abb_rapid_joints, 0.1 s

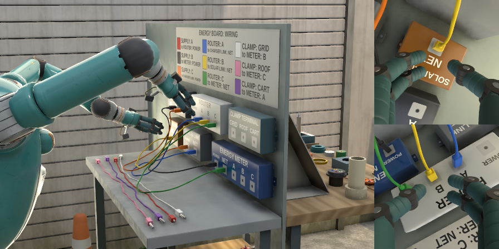R joints 132 52 -90 103 70 -64 20, 611 -1 241, 70 19 -69, 16 89 42, 27, tips 0 -22 146, 12 22 147, -12 21 146. L joints 99 95 -98 121 9 -41 36, 611 358 100, 90 0 -44, -18 92 -36, 27, tips 0 23 146, 12 -21 146, -12 -21 146. Torso joints 423. Base. Camera 27 -1535 510, 34 92 -19, 94 -35 -1
T_ROB_R: MoveAbsJ [132.3,51.8,-89.6,102.7,69.7,-63.7,19.6], vmax, fine, tool0;
T_ROB_R: g_MoveTo 26.6;
T_ROB_R: Set_thumb [0.0,-22.2,145.7];
T_ROB_R: Set_index [11.5,22.2,146.7];
T_ROB_R: Set_middle [-11.5,20.8,146.3];
T_ROB_L: MoveAbsJ [99.0,95.4,-98.0,120.8,8.7,-41.3,35.9], vmax, fine, tool0;
T_ROB_L: g_MoveTo 26.9;
T_ROB_L: Set_thumb [0.0,22.8,145.7];
T_ROB_L: Set_index [11.5,-21.2,146.4];
T_ROB_L: Set_middle [-11.5,-21.2,146.4];
Set_torso [423.3];
Set_base [0.0,0.0,0.0];

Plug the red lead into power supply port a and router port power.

T_ROB_R: g_MoveTo 26.7;
T_ROB_R: Set_thumb [0.0,-22.1,145.6];
T_ROB_R: Set_index [11.5,21.8,146.6];
T_ROB_R: Set_middle [-11.5,20.8,146.1];
T_ROB_L: MoveAbsJ [100.7,98.6,-97.5,124.1,12.0,-41.7,33.0], vmax, fine, tool0;
T_ROB_L: Set_thumb [0.0,23.0,146.0];
T_ROB_L: Set_index [11.5,-20.9,146.4];
T_ROB_L: Set_middle [-11.5,-21.0,146.4];
Set_base [0.1,0.0,0.0];
